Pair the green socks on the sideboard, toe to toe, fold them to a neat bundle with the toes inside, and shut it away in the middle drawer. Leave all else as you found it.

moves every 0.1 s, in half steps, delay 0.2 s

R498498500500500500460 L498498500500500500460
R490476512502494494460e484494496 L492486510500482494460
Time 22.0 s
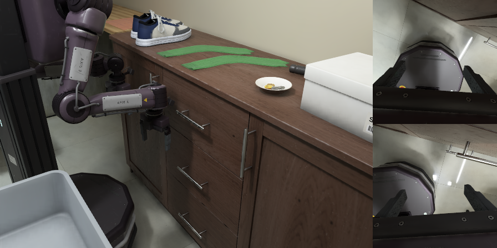C529 R473674520500600500579500439110e419605463 L430661570500600500579500439110e341612563

R480440528506486486460e476482476 L484468528500456486460
R472418538510480480500e490476460 L476456540500440482500
R472412542510478478460e510478452 L474454540500436480500
R472414542510478480460e524482458 L476454542500434480460
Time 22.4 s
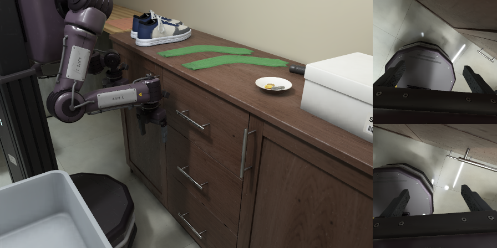C529 R470666524507600503583496445092e416603461 L428657574507600500591494458106e337612563

R472414544510480480461e532486468 L476452542500434482460
R474420540510482482500e530494478 L476456540500440482461
R474428534508482484500e516502496 L478462536500448484500
R478436530506484486500e478518536 L480464534500450486500
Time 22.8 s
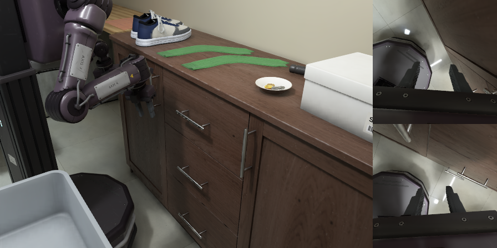C529 R464646533521597513590486458034e420599452 L423647583520598507598480506049e327610565

R488460520504490490500e464520546 L478460536500446484500
Re480510524 L476458540500442482500
L484472526500462488500
L494488508500486496500
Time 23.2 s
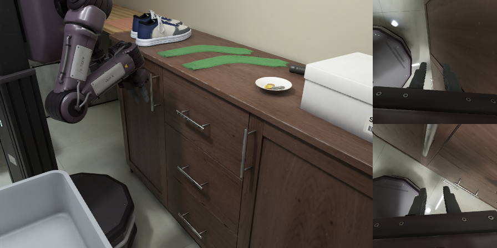C529 R460635539528594520592479466031e418601456 L418638592527595517584468545031e320607571

hold
hold
hold
hold
R498498498e494502506
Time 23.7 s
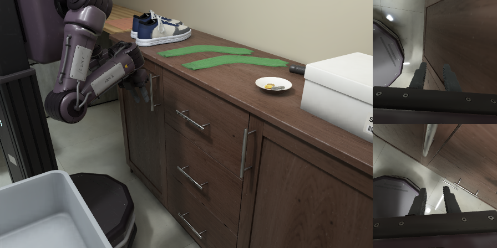C529 R461636539528594519592480466031e418601457 L417636594528594520577466554031e317605576

Re488502510
hold
hold
hold
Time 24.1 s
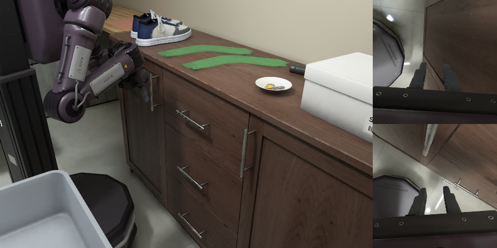C529 R460636539528594519592480466031e417601458 L417636594528594520577466554031e317605576

R498498498 L498496498
R498490498e500492502 L498490498e500490502
R498480500e500480502 L498480498e500480502
R500470500e502470500 L500470500e500470498
R500462498e500462500 L500462500e500462500
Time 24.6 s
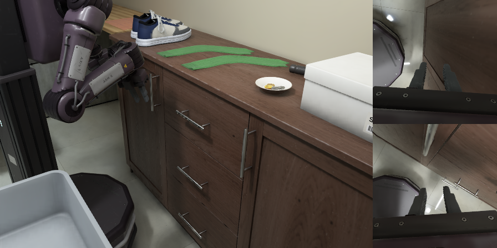C529 R460635539528594519592480466031e416601458 L417635594528594520577466554031e317605577

R500452498e490458504 L498454498e500458504
R498448498e478458510 L498448498e500458508
R498450500e470460522 L500450500e502458506
R498456500e494460504 L500456500e500458500
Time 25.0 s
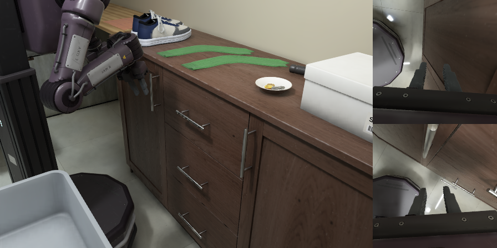C529 R460626539528594519592480466031e415593459 L417626594528594520577466554031e317597577

R500460498e506460496 L500460498e500460498
R500460498e492462510 L500458498e500460500
R500460498e508460494 L500460498e500460498
R498460498e508458492 L498460500e498460498
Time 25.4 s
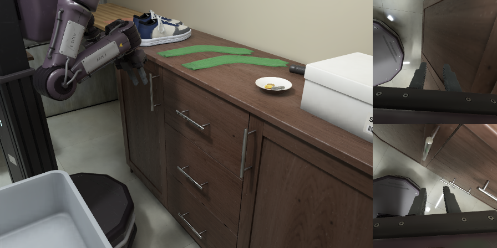C529 R460616539528594519592480466031e412583460 L417616594528594520577466554031e318587578

R498458498e486462516 L498458498e500460500
R500460500e502460500 L498460498e500460500
R500460500e508460494 L498460500e500460500
R500458498e494460506 L500458498e500460500
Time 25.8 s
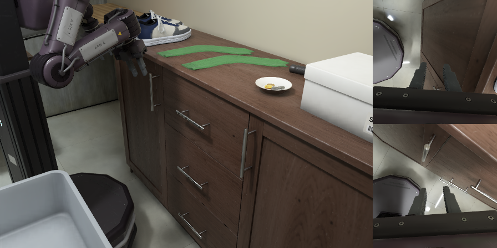C529 R460607538528594519592480466031e411575461 L417607594528594520577466554031e318578578

R498458498e494460506 L500458498e500460500
R498460498e510460492 L498460500e500460498
R500460498e502460498 L500460500e500460498
R500460498e502460500 L500458498e500460500
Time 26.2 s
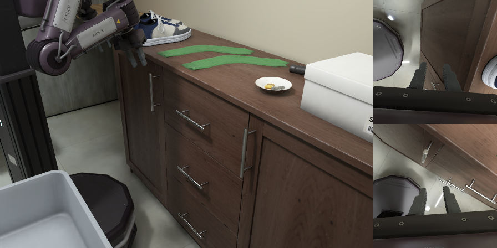C529 R460599539528594519592480466031e411566461 L417599594528594520577466554031e318569578

R498460500e508460494 L498458498e500460500
R498460500e506460494 L498460498e500460500
R500462498e508460494 L500464498e500460498
R500468498e524460488 L500468498e498460490
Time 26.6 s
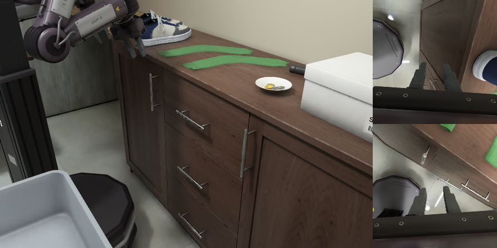C529 R460589539528594519592480466031e412557460 L417589594528594520577466554031e318560578

R498478498e528470488 L498478498e498470488
Re514486494 L498490498e498486494
hold
R498498500
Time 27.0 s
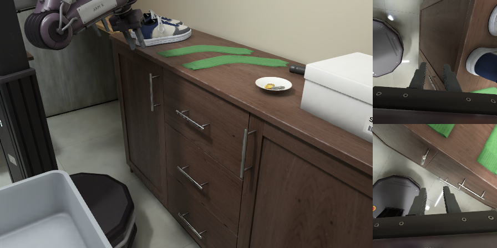C529 R460583539528594519592479466031e416548458 L417582594528594520577466554031e317552577

hold
hold
hold
B500496500
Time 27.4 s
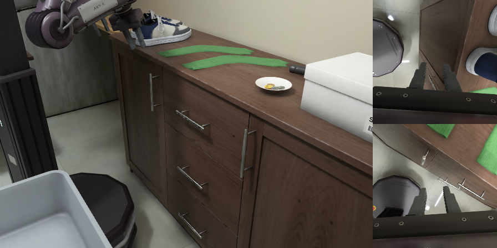C529 R460582539528594519592480466031e416548458 L417582594528594520577466554031e317552577

B499487502
L502498498 B499475503
B499464504
B498455505
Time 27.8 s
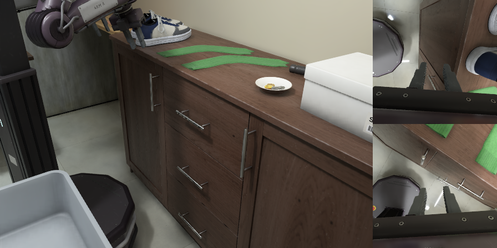C529 R461582538528594519592479466031e418548457 L417582593528594519577466554031e319552575

B498448507
B498444507
B498442507
B497443507
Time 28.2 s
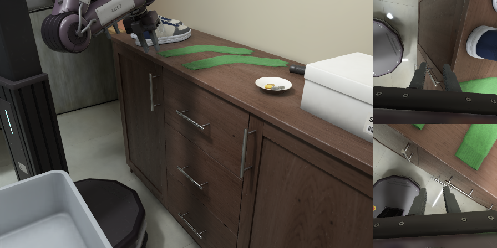C529 R476582527528594520592480468031e434548445 L432582581528594520576466555031e333552562

B498445507
B498450506
B498456505
B498466504
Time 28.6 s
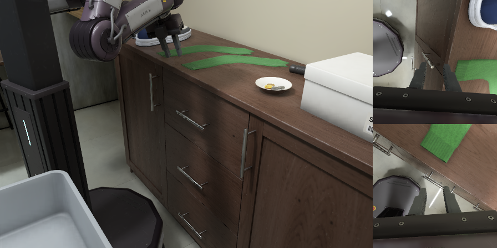C529 R496582512527594521593480470031e455548430 L450582566527594521575466557031e351552545

B499476503
B500488502
hold
hold
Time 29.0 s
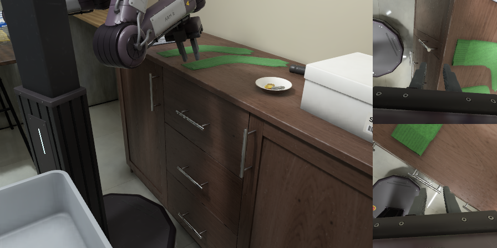C529 R508582503527594521594480471031e468548421 L462582556527594521574466558031e363552534

hold
hold
hold
hold
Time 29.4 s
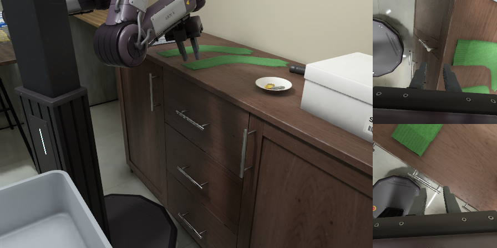C529 R508582504527594521594479471031e468548421 L461582557527594521574466558031e363552534

hold
hold
hold
R524498536502500500506e500516530 L523500525491504511500
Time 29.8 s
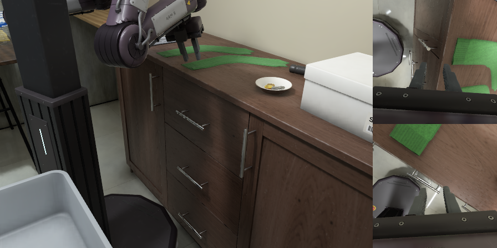C529 R508582503527594521594480471031e469548421 L462582556527594521574466558031e364552534

R552498569506502502500e506532562 L545502549482510525500
R563500584506502502500 L557506558480512529500
R565500586506502500500 L553514557482512527500
R561498584508502500500 L543528547487508517500
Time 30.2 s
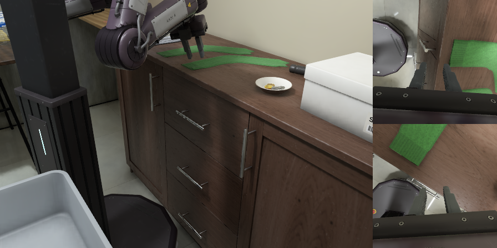C529 R513582511526594522594481470031e469551428 L466583562519597514578476557031e376556533

R557496582508502500500 L532536534494504508500
R557494580508502500500 L515526517
R559494580506502500500
R559496582506502500500
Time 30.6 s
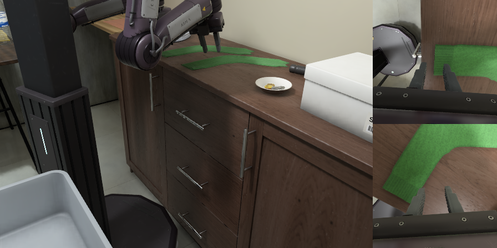C529 R526583528525593526593483468037e475558447 L476588572506600503584494554031e397557535

R559498584508504502500
R561500582508504502500
R559502580508502500500
R556504575
